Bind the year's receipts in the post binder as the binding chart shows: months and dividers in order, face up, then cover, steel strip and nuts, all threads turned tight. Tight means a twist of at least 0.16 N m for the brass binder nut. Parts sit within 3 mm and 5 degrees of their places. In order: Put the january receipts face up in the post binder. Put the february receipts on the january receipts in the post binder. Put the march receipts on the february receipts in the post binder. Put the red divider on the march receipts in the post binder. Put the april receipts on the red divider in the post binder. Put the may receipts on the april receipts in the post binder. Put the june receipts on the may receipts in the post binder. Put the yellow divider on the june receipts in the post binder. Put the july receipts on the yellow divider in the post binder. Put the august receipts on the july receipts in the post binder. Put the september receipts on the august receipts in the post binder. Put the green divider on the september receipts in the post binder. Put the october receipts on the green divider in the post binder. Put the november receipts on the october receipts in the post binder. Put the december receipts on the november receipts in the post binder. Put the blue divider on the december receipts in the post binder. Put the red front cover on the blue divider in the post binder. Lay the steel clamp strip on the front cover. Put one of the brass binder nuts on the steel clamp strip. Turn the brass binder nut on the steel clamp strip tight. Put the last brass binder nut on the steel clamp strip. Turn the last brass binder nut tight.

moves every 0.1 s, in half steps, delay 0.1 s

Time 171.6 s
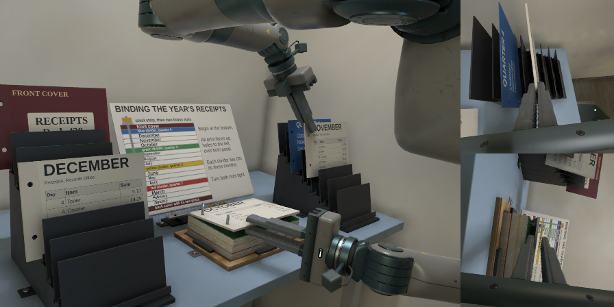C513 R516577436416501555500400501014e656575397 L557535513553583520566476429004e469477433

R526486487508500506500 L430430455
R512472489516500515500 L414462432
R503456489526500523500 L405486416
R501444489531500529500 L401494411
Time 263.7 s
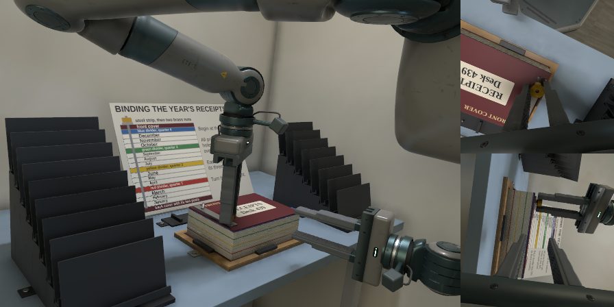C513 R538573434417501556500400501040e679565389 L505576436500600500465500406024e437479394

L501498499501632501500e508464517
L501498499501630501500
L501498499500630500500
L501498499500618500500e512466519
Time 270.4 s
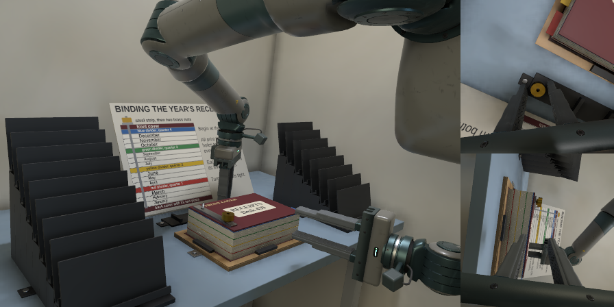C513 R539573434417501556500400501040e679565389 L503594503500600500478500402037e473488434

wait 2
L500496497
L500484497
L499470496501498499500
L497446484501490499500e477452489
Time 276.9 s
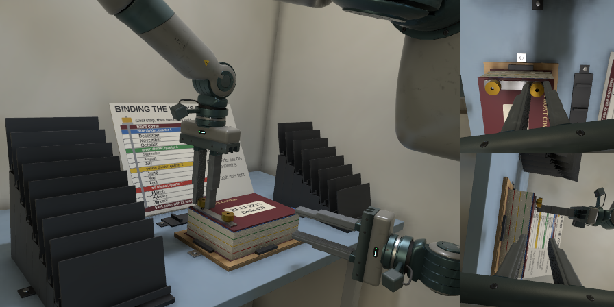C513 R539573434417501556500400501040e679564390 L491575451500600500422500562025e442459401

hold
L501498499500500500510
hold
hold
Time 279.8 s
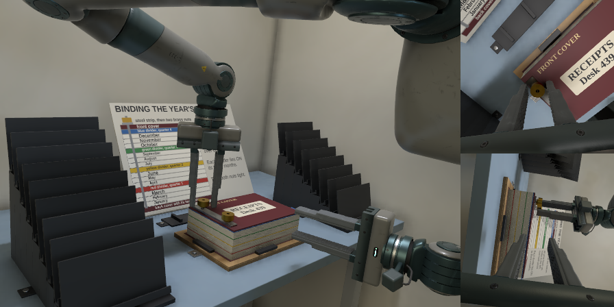C513 R538573434417501556499400501040e679565389 L491575451500600500598500521035e437475394

L503498500500368500500e498522491
L501500499500368500500
L503498500500368500500e498520491
L501500499500368500500
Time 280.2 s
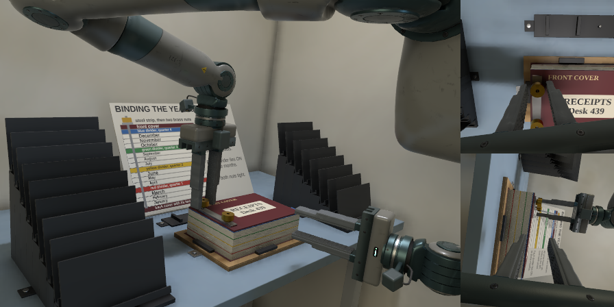C513 R538573434417501556500400501040e679564389 L491574451500600500554500584035e437479392

L500498500500368500500e499516496
L501498499500368500500
L501498499500390500500
L501498499500432500500
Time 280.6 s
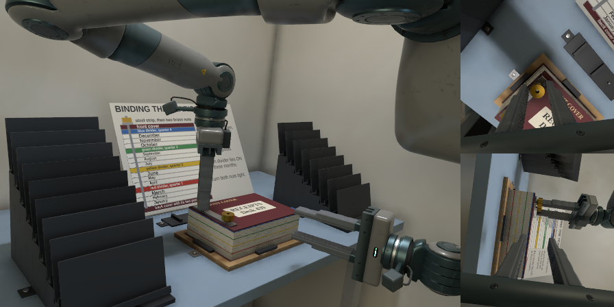C513 R538573434417501556499400501040e679565389 L491575451500600500470500596035e436483391

hold
L503498500
hold
hold
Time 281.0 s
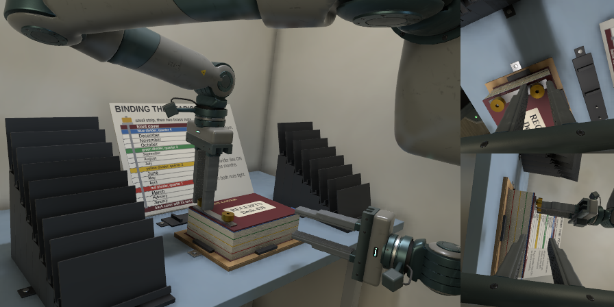C513 R538573434417501556500400501040e679565389 L491575451500600500451500587035e436484390

L501498499500500500465
hold
hold
hold
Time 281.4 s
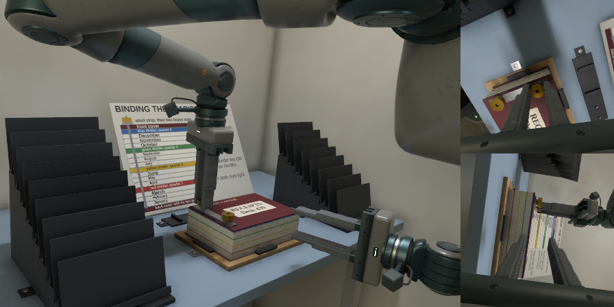C513 R538573434417501556500400501040e679565389 L491575451500600500451500587025e436484390

L501498499501508501500
L501498499501546501500
L501498499500590500500e502480509
L501498499500624500500
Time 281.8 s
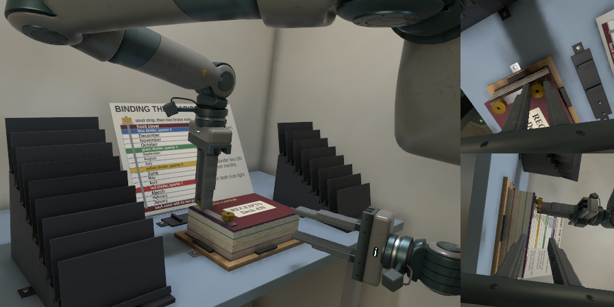C513 R538573434417501556500400501040e679565389 L491575451500600500465500593024e436484390

L501498499501636501500
L501498499501640501500e501478507
L501498499501640501500
L501498499501640501500e502476509
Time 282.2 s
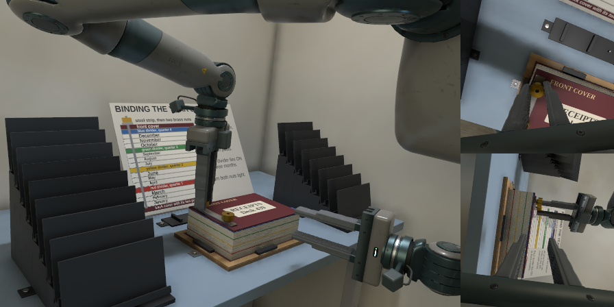C513 R538573434417501556500400501040e679565389 L491575451500600500542500591024e437480392

L501498499501642501500
L501498499500642500500e504478510
L501498499500642500500
L501498499500640500500e505476512
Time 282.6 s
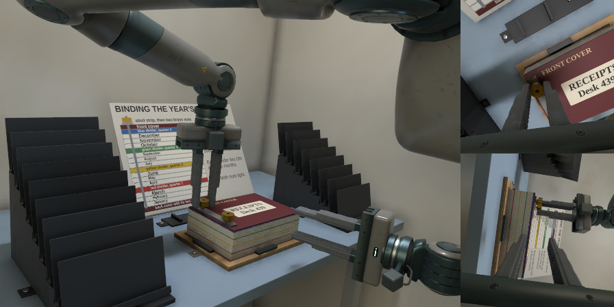C513 R538573434417501556500400501040e679565389 L491575451500600500595500530024e437476393

L501498499501640501500
L501498499501640501500
L501498499500642500500e507476510
L501498499499642501500
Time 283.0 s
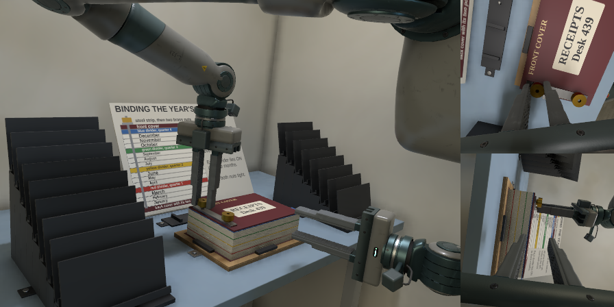C513 R538573434417501556500400501040e679565389 L491575451500600501586500450024e438473395

L501498499500642503500
L501498499501640501500e505482509
L501498499500640500500
L501498499500642500500e505480509
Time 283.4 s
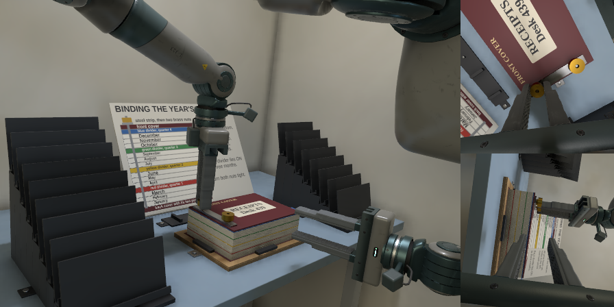C513 R538573434417501556500400501040e679565389 L491575451500600500520500402024e438469396

L501498499501642501500
L501498499501642501500e508478512
L501498499501640501500
L501498499500640500500
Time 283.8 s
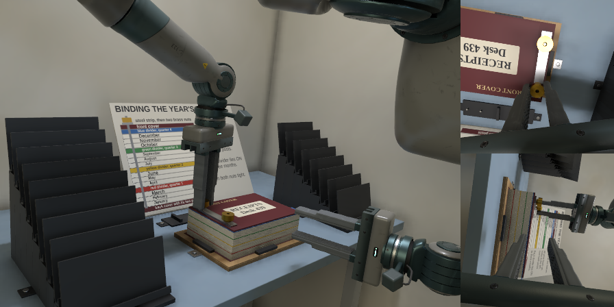C513 R538573434417501556500400501040e679565389 L491575451500600500441500419024e439466398

L501498499500640500500e508480512
L501498499500642500500
L501498499501642501500
L501498499501642501500
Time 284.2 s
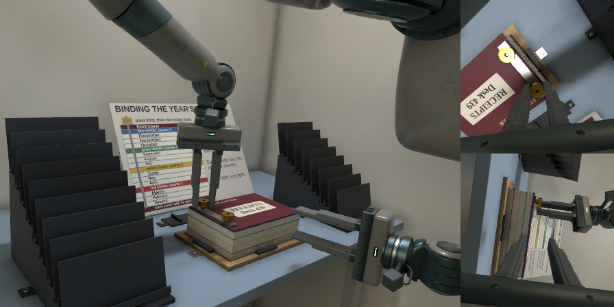C513 R538573434417501556500400501040e679564389 L491575451500600500401500490024e441462400

L501498499501634501500e508484509
L501498499500594500500
L501498499500550500500
hold
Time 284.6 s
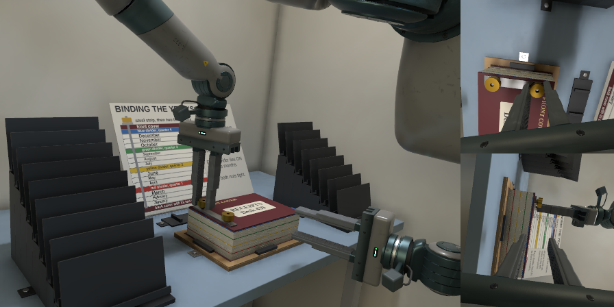C513 R539573434417501556500400501040e679565389 L491575451500600500417500556024e442460401

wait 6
L503498500
hold
hold
L503498500501500501510
hold
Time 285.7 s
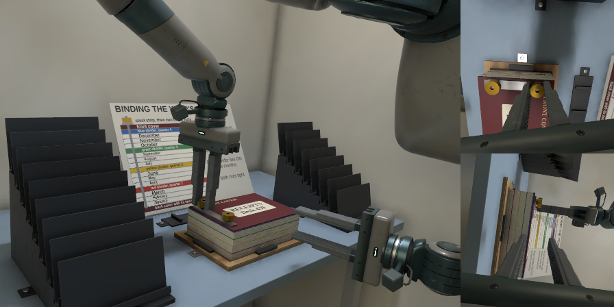C513 R538573434417501556500400501040e679565389 L491575451500600500419500559024e442459401

hold
hold
L501498499500476500500
L501498499500432500500
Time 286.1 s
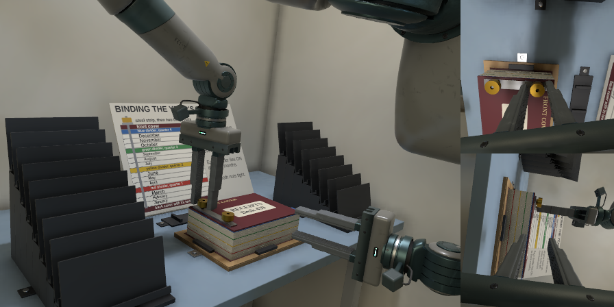C513 R539573434417501556500400501040e679565389 L491575451500600501419499559034e442459401

L501498499500390500500e495514494
L501500499500368500500
L501498499500362500500e495516494
L501498499501360499500
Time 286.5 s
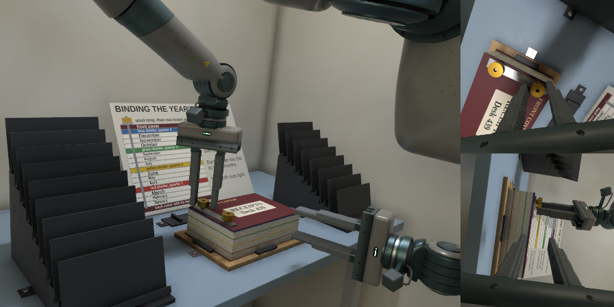C513 R538573434417501556500400501040e679565389 L491575451500600500401500511034e441461401

L501498499501358499500e492518488
L501500499501358499500
L501500499500358500500e496514496
L501498499500360500500
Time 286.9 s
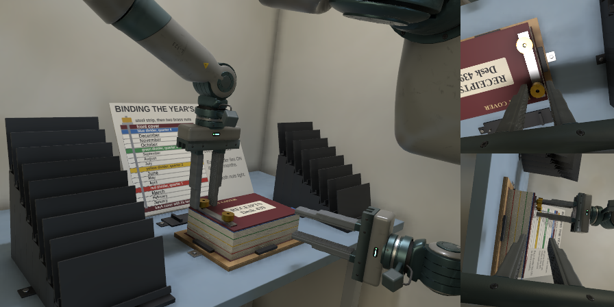C513 R538573434417501556500400501040e679565389 L491575451500600501425500433034e440465399

L501498499500360500500
L501498499500360500500
L501498499501358499500e495518491
L501498499501358499500
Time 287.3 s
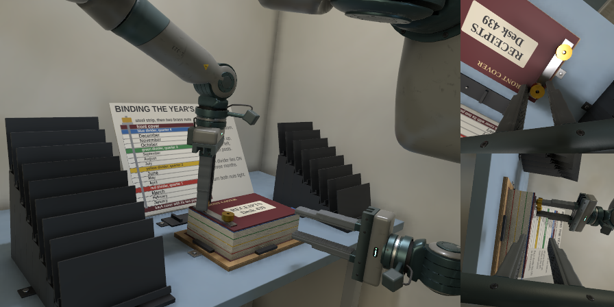C513 R539573434417501556500400501040e679565389 L491575451500600500499500400034e439468398

L501498499501358499500
L501498499500360500500e495522491
L501498499500360500500
L501498499500360500500e497518494
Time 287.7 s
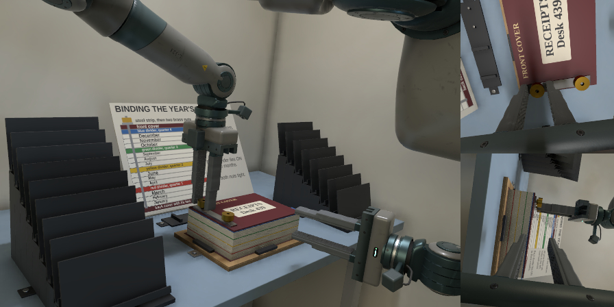C513 R538573434417501556500400501040e679564389 L491575451500600500574500432034e438471396

L501498499500358500500
L501498499500358500500
L501500499500358500500e496524490
L501498499500360500500
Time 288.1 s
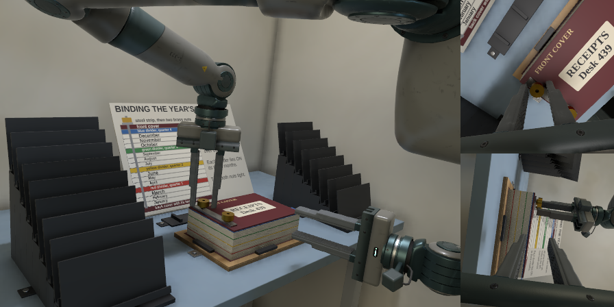C513 R539573434417501556500400501040e679565389 L491575451500600500600500509034e437475394

L503498500501360501500e499518496
L503500500500360500500
L503498500500358500500
L501498499500358500500e498522491
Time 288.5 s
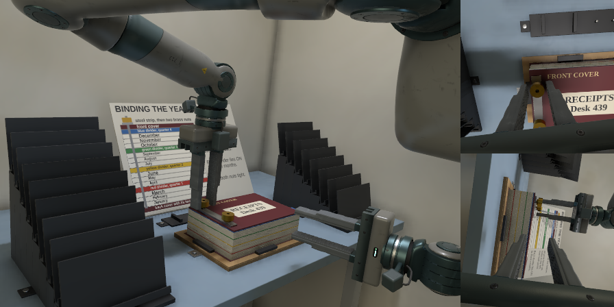C513 R538573434417501556500400501040e679565389 L491575451500600500560500580034e437479393

L500498497500358500500
L501498499500360500500
L501498499500384500500e500520494
L503498500500428500500
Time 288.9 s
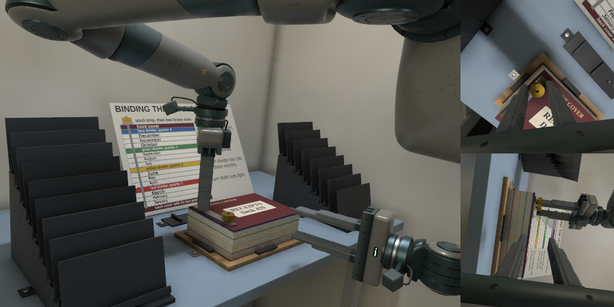C513 R538573434417501556500400501040e679565389 L491575451500600500480500598034e436483391

hold
hold
hold
hold
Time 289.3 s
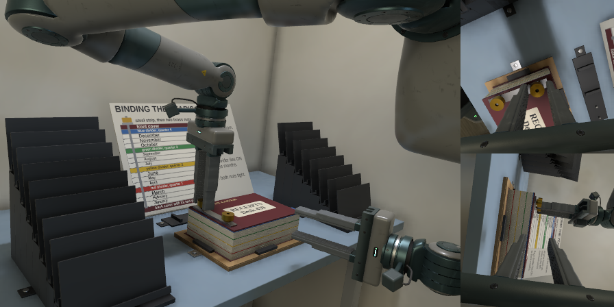C513 R538573434417501556500400501040e679565389 L491575451500600500451500587034e436484390

L501498499500500500466
hold
hold
hold
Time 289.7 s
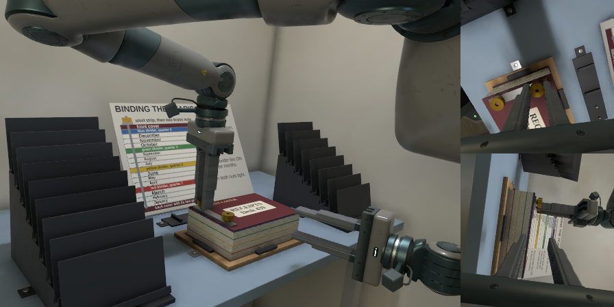C513 R538573434417501556500400501040e679565389 L491575451500600500451500587025e436484390

L501498499500508500500
L501498499501548501500
L501500499501592501500e502484509
L501500499500624503500
L501498499500636503500
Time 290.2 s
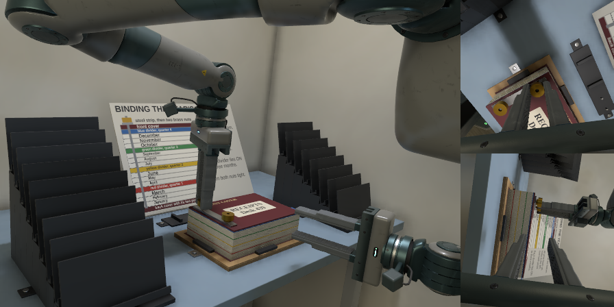C513 R538573434417501556500400501040e679565389 L491575451500600501472500596025e436483391

L501498499500640500500e502476509
L501500499500640500500
L500500500500640500500e504472513
Re500506497 L500500500500640500500
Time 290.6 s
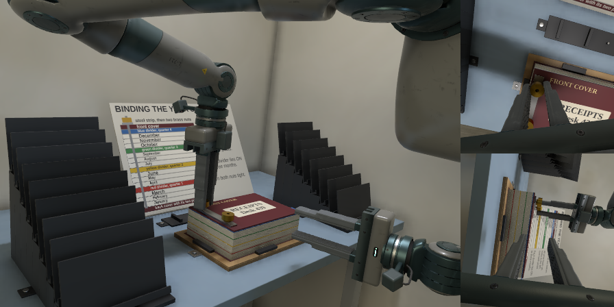C513 R538573434417501556500400501040e679564389 L491575451500600500551500586025e437479392

L501498501500640500500
L501498501501642501500
L501498501501642501500
L503498500501642501500e505478512
